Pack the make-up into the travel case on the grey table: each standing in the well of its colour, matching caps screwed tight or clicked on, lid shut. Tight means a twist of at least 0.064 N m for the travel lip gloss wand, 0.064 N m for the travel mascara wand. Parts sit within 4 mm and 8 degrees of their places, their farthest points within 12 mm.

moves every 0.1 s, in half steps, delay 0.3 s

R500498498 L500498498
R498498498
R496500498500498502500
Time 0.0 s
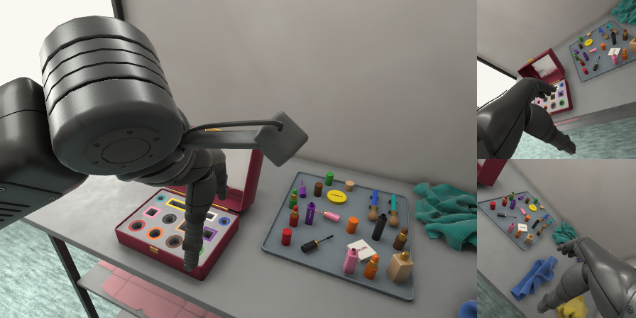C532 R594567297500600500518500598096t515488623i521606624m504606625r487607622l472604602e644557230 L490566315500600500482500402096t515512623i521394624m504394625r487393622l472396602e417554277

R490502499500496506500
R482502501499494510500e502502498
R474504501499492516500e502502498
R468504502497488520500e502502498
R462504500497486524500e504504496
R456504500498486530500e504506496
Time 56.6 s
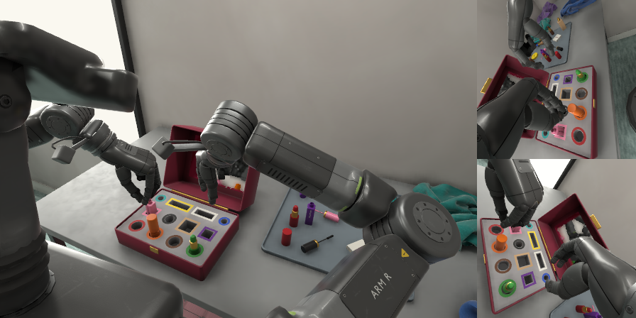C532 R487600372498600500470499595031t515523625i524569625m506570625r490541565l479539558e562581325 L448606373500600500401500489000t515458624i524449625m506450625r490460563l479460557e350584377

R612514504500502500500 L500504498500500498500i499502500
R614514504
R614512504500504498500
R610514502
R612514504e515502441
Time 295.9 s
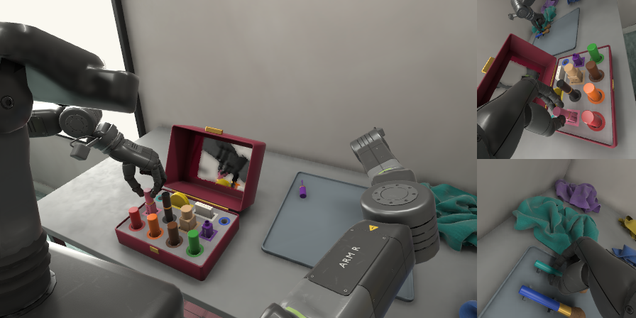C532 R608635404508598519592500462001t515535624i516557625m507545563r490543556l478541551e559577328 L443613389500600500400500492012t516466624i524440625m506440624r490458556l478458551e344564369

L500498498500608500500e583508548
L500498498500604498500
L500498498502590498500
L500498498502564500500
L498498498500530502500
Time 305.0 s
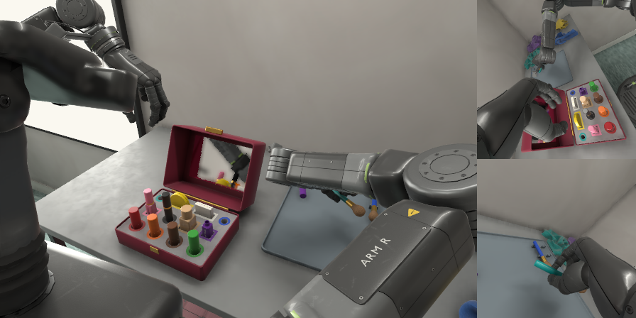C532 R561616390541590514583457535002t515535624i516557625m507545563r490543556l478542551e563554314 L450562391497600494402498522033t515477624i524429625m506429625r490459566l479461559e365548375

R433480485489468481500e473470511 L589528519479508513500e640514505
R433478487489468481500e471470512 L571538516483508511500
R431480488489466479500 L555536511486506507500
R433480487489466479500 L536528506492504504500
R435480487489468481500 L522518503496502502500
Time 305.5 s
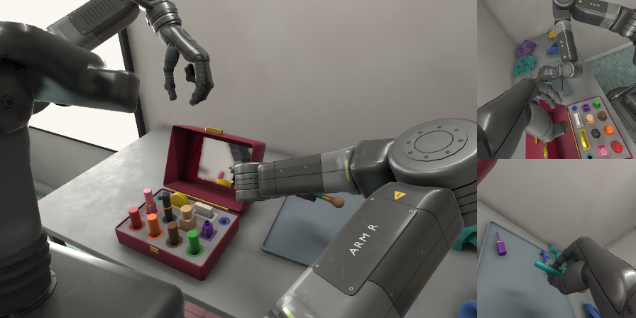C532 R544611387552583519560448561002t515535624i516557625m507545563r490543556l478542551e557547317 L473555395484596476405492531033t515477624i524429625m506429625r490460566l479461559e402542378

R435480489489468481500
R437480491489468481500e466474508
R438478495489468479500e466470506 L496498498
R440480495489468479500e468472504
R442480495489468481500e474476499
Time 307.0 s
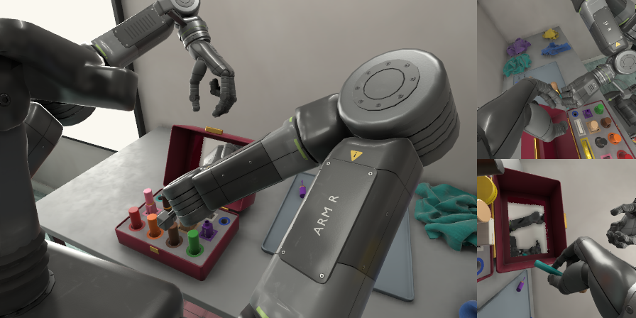C532 R499597384562559551462466586002t515535624i516557625m507545563r490543556l478542551e540530318 L482562397479593469407491535033t515477624i524429625m506429625r490460566l479461559e418546377

R452480502489468481500
R452478502491468480500
R454482500491470482500
R460484500491474484500e502502498
R470486502493480488500t502512496e508512506
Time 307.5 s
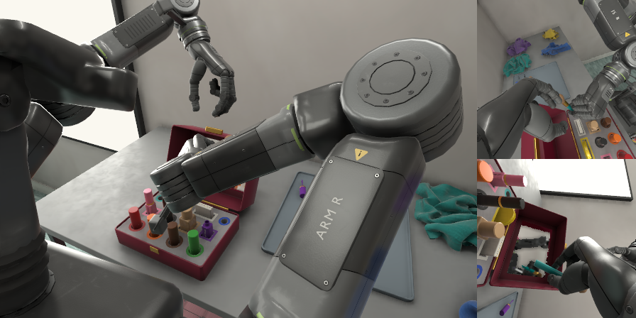C532 R486591386556554563434484573002t515535624i516557625m507545563r490543556l478542551e539527316 L482561397479593469407491535033t515477624i524429625m506429625r490460566l479461559e418546377

R480490501496486492500e508510506
R486490499498490494500
hold
hold
hold
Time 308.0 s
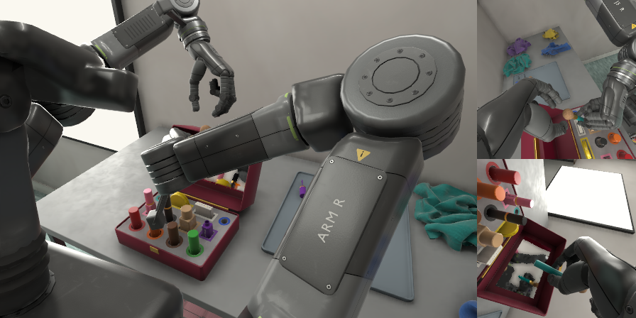C532 R476588387549552570419498558002t515535624i516557625m507545563r490543556l478542551e539527315 L482561397479593469407491535033t515477624i524429625m506429625r490460566l479461559e418546377

hold
hold
R500498498
R502500498 L500498496
hold
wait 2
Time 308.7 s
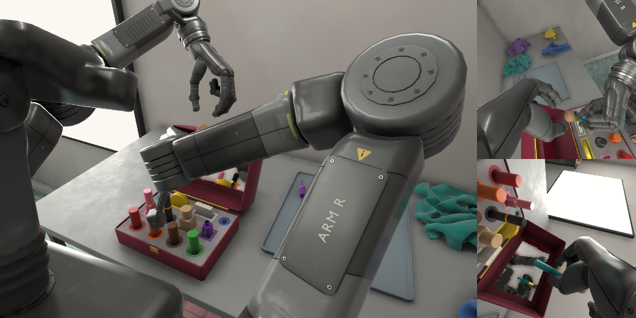C532 R476588386548552571417499556002t515535624i516557625m507545563r490543556l478542551e539526315 L482561397479593469407491535033t515477624i524429625m506429625r490460566l479461559e418546377

L494512492498498498500
L491528486
L487540483498498498500
L487542481
L489546481500500498500
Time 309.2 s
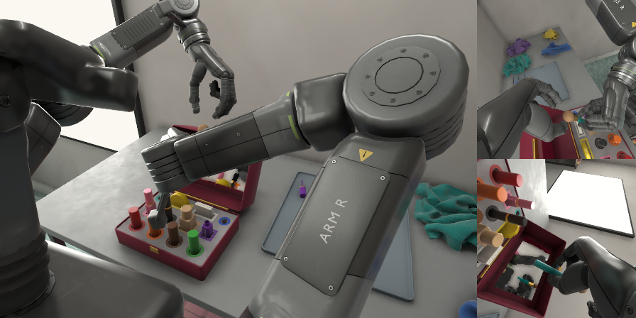C532 R476588386548552571417499556002t515535624i516557625m507545563r490543556l478542551e539527315 L482563396480593468406491534033t515477624i524429625m506429625r490460566l479461559e416547378

L491544480e463518514
L491536484e470514510
L491528486e478510507
L496514492
L498504496
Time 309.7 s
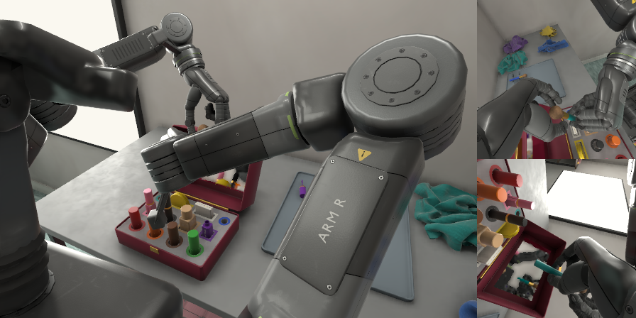C532 R476588387548552571417499556002t515535624i516557625m507545563r490543556l478542551e539527315 L480575392481593468406492534033t515477624i524429625m506429625r490460566l479461559e403552383

hold
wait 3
Lt500498500i500502500m501503500
Lt500496500i500505500m501505500
L500500496m500505500
Lt499496500i500505500m500505500
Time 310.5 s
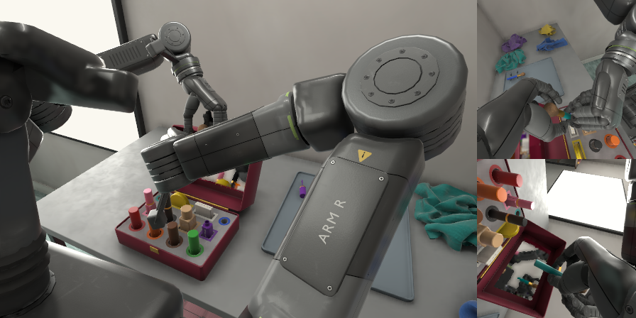C532 R476588387548552571417499557002t515535624i516557625m507545563r490543556l478542551e539527315 L479578391481593468406493534033t515477624i524429625m506430625r490460566l479461559e400553384

Lt499496500i500505500m500505500
Li500505500m500505500
Lt500496500i500505500m500505500
Lt500496500i500505500m500505500
Lt500496500i500505500m500505500
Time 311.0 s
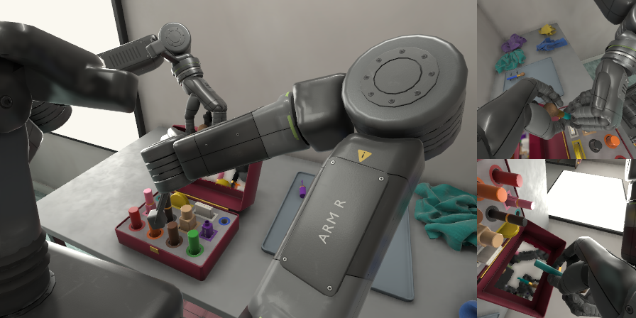C532 R476588386548552571417499556002t515535624i516557625m507545563r490543556l478542551e539527315 L479578390481593468406493534019t515471624i524437625m507438625r490460566l479461559e400554384

Lt500496500i500505500m500505500
Lt500501500i500505500m500501500
Lt500501500i500505500
Lt500496499i499501499m500503499
Lt501491498i499501499m500505498r500499498l500500499
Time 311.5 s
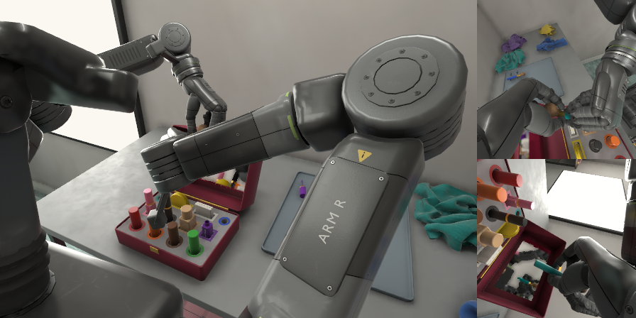C532 R476588386548552571417499556002t515535624i516557625m507545563r490543556l478542551e539527315 L479578390481593468406493534009t515467625i524444626m507444626r490460566l479461559e400554384

Lt501489497i499502499r500500497l501500497
Rt501506498i500495498 Li499503499m499505498r500500497
R500498500t499500500i500500501 Lr500500497l501499497
Rt500499500i500501500 Lt500492498i499504498r500500497
Rt500498500i500501500 Lr500500497l500500498
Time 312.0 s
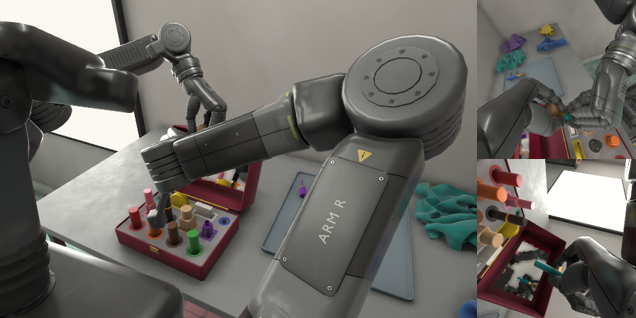C532 R476588386548552571417499556002t515535624i516557625m507545563r490543556l478542551e539527315 L479578390481593468406493534007t515466624i524445626m507444626r490460564l479461558e400554384

R495496490t500498500i500502499 Lr500500497l500500498
R487488479t500498500i500503500
R482482461498498500500t500492500i499509500m500499504r500498504l501498502e499492490 Lr500499497l500499498
R487478447494496502500i499509500r500499504l500499503e521502485
R513486447486490505500m499499508r500498507l501498505e554516467 L492502500502500500500
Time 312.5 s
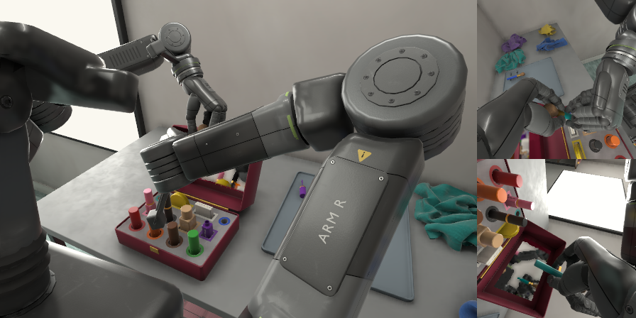C532 R475588386548552571418499557006t515532624i516560625m507545563r490543556l478542551e539527315 L479578391481593468406493534006t515466624i524445625m506445626r491460560l479460554e400554384

R548498457478484507500m499500505e589532441 L482512505506502498500r499499499l500499499
R577508474472480509500m500501504r500500503e606550422 L466524510510504493500
R592512491471478512500m500500502r500500502l500500502e606562414 L451536515514506491500
R595510513473478511500m500500502r500500502 L435544519517506489500r500499499
R596506535477482511500m500500502l500500502 L423554522521508487500
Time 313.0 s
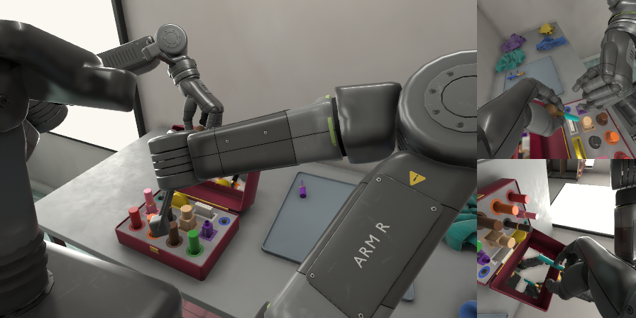C532 R479585375540561568413503549017t515525624i515570625m506544570r490541563l479540556e548529307 L476580391482594471406493535006t515466624i524445625m506445626r490459557l478459552e398554384

R597506553480484509500m500500502r500500502 L415558524525508487500
R591506561482486505500 L417558526523510487500e407534487
R588506566484486503500l501500501 L425552524521508489500e417532482
R586504570486488505500m500500501 L435546519517506489500e429530482
R582504572488488505500 L454538510514506493500e453522486
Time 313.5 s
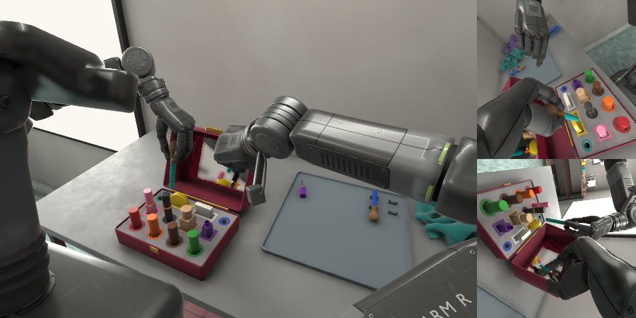C532 R504589382522578558406502533018t515524624i515570625m506544573r490541566l478540559e569545292 L458594398491599489408496539006t515466624i524445625m506445626r490458556l478458552e376561385

R582506576488490503500 L474532505
R582502578488490503500 L490520503502502498500
R582504576488490503500e472520574
R578508574490492505500e464520578
R576514570490492503500e452520583
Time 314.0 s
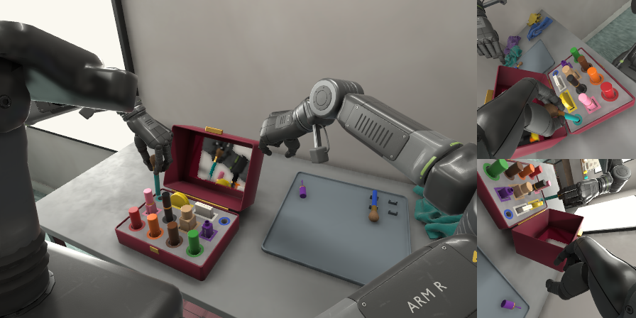C532 R525591401514586549403502523018t515524624i515570625m506544574r490541566l479539559e571556301 L446605402497600501410497544006t515466624i524445625m506445626r490458556l478458552e360568381

R567534561492494502500
R553556549494496502500
R540584534496498500500
R523594519498498498500
R508592504e503544510
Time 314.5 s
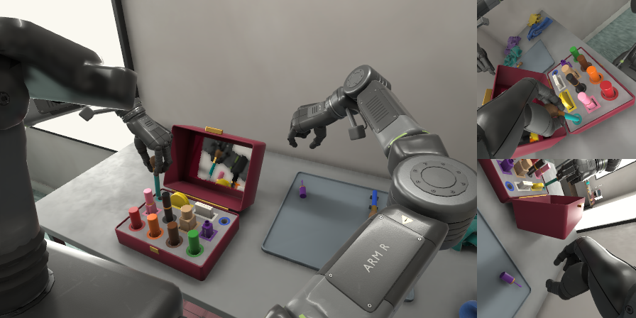C532 R544597419506591542401500515018t515524624i515570625m506544574r490541566l479539559e561563321 L446606402498600501410498544006t515466624i524445625m506445626r490458556l478458552e360568380

R502580498e508536500 Lt500492498i500503499m500506497
R500562496e506530500
R500544498e500524502
R498526498
hold
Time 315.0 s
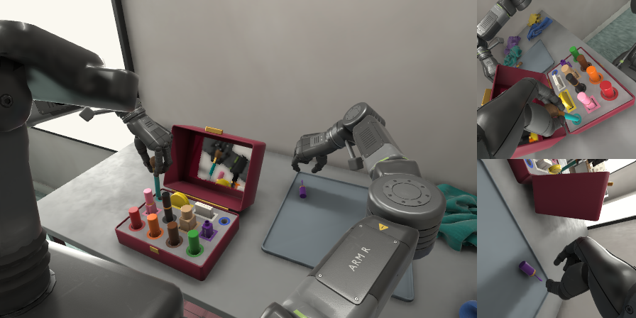C532 R548620422506592540401500514018t515524624i515570625m506544574r490541566l479539559e559574327 L446606402498600501410498544006t515466624i524446625m506445626r490458556l478458552e360569381

hold
hold
R500498496 Lt500491497r500499499l500500499
Li499503499
R498510498 L500502496502500498500t500490497
R498522498 L500504496504500494500
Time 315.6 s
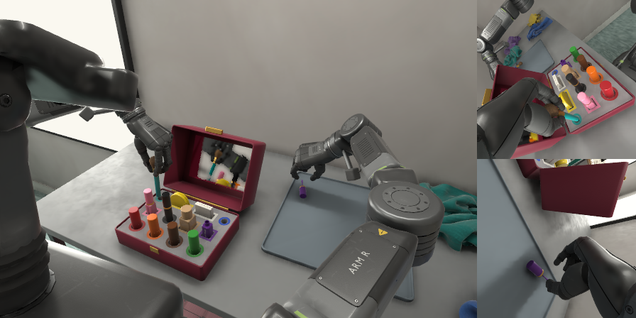C532 R548625422506591540401500514018t515524624i515570625m506544574r490541566l479539559e559578327 L446606402498600501410498544006t515467624i524446625m506445626r490458556l478458552e360569380

R498534498 L498508498504500494500
R498538498 L498508498
R498536498 L500508498502500498500t500490497m499507497
R500528496 L500508498i499504499
R500514496 L500508498t500489497
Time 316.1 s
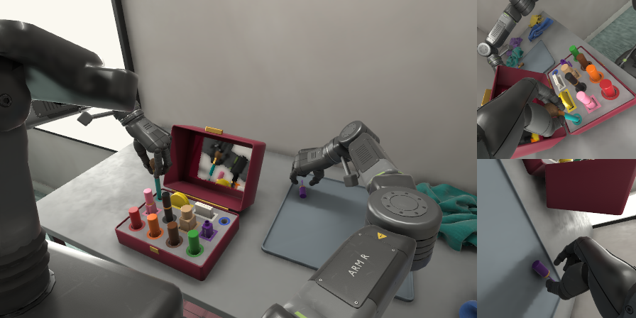C532 R548631422506591540401500514018t515524624i515570625m506544574r490541566l479539559e560580327 L446607402501600503410499544006t515466624i524445625m506445626r490457556l478458551e358570380

L500510498
L500518498
R500498498 L498526498
L498528498
L500524498
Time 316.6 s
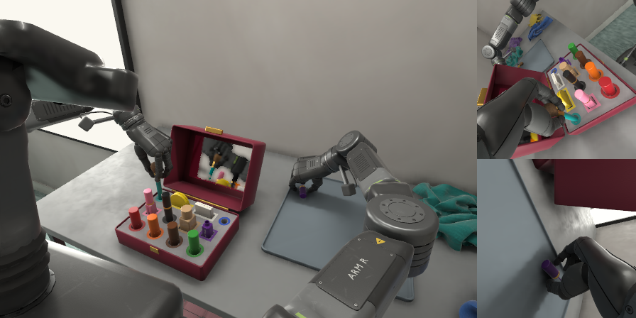C532 R548636422506591540401500514018t515524624i515570625m506544574r490541566l479539559e560584327 L447610402502600504410500544006t515466624i524446625m506445626r490457556l478458551e357571380

L500516498
hold
hold
hold
hold
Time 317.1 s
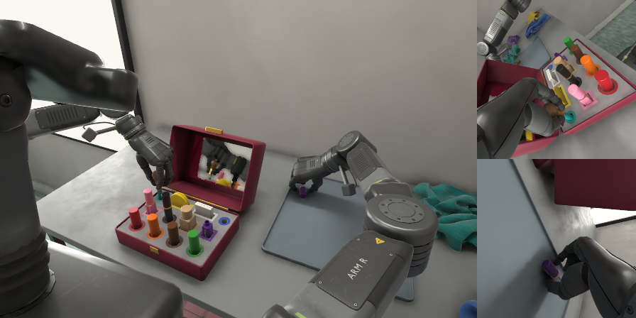C532 R548636422506591540401500514018t515524624i515570625m506544574r490541566l479539559e560584327 L446616402502600504410500544006t515466624i524446625m506445626r490457556l478458551e357574380

R498498498t500502500i500498500
R498500498t500505500i500495500
Ri500495500
Rt500504500i500495500
Rt500504500i500494500
Rt500504500i501494500
Rt500504500i501493500
R502500498500500500500t500504500i501491499
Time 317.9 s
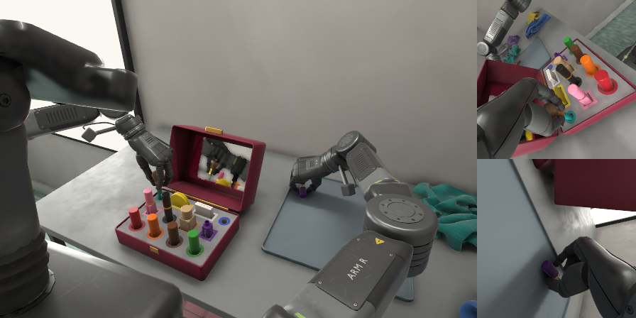C532 R547636422506591540401500514011t515529624i515566626m506544574r490541566l479539559e560584327 L446616402502600504410500544006t515466624i524446625m506445626r490457556l478458551e357574380

Rt500502499i501493498
Rt501507498i502490497m500500498r500500498l500500499
Rt501512496i502487495m500500497r500500497l500500497
Rt501506498i501494498m500500499r500500499l500500499 L500498498t500495498i499502499m500504498
R500502496t500499501i500501501m500500502r500500502l500500501 L500500498t500501500i500501500m500501500
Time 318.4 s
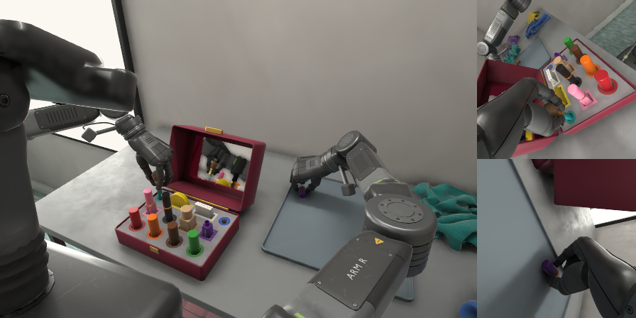C532 R547636422506591540401500514007t515532625i515562627m506544574r490541566l479539559e559584327 L446616402502600504410500544006t515466624i524446625m506445626r490457556l478458551e357575380

Rt500498501i500502501m500500502r500500502 Li500499500m500499500
Rt500498500i500502500 Lt500501500i500498500m500498500
R498494498t500498500i500503500 L500488498t500501500i500497500m500497500
R498480498t500497500i499504500 L500470498t500502500i500497500m500497500
R498462498t500492500i499511500 L500446498t500508500i500489500m500490500r500502504l500501503e506476500
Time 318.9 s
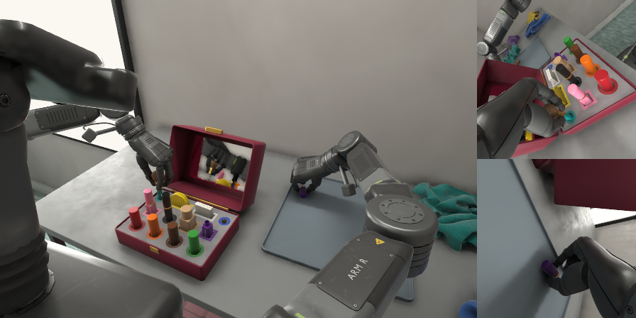C532 R548636422506591540401500514008t515530625i515562627m507544574r490541566l479539559e560584327 L446617402502600504410500544008t515468624i524445625m506444626r490457556l478458551e357575380

R500450496i500508499e496472502 L500426496500498500500t500509500i500487500m500488500e510464499
R500452496t500496499i500505499 L505414490498492502500r500502507l501502506e514460499
R500462498i500500499 L513408481494482502500t500502500m501496500l500501504e514456497
R500478498 L519420473490472503500r500501504l500500503
R500488498 L522438469488464505500r500500502l500500502
